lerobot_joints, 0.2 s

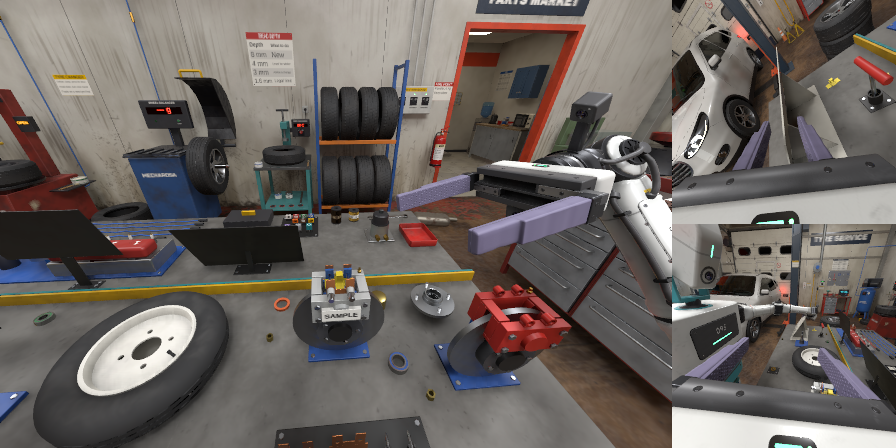R joints 53 47 -14 98 -42 89 -35, 392 -148 1267, -18 97 -17, 98 16 -13, 128. L joints 88 60 -99 40 -146 82 60, 436 843 1053, -23 86 -46, 87 -4 -50, 50. Torso joints 392. Base. Head -5 29. Camera 161 -8 1388, 87 -7 -48, -8 -100 0
{"right_j1.pos": 53.1, "right_j2.pos": 47.1, "right_j3.pos": -14.2, "right_j4.pos": 98.3, "right_j5.pos": -42.3, "right_j6.pos": 88.6, "right_j7.pos": -34.9, "right_grip.pos": 100, "left_j1.pos": 88.4, "left_j2.pos": 60.1, "left_j3.pos": -98.9, "left_j4.pos": 40.3, "left_j5.pos": -145.8, "left_j6.pos": 81.9, "left_j7.pos": 60.0, "left_grip.pos": 39, "t1.pos": 391.7, "forward.pos": 0.0, "left.pos": 0.0, "turn_left.pos": 0.0, "pan.pos": -4.9, "tilt.pos": 28.7}

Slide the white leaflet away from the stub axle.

{"right_j1.pos": 53.1, "right_j2.pos": 47.1, "right_j3.pos": -14.2, "right_j4.pos": 98.3, "right_j5.pos": -42.3, "right_j6.pos": 88.6, "right_j7.pos": -34.9, "right_grip.pos": 100, "left_j1.pos": 88.4, "left_j2.pos": 60.1, "left_j3.pos": -98.9, "left_j4.pos": 40.3, "left_j5.pos": -145.8, "left_j6.pos": 81.9, "left_j7.pos": 60.0, "left_grip.pos": 8, "t1.pos": 391.7, "forward.pos": 0.0, "left.pos": 0.0, "turn_left.pos": 0.0, "pan.pos": -4.9, "tilt.pos": 28.7}
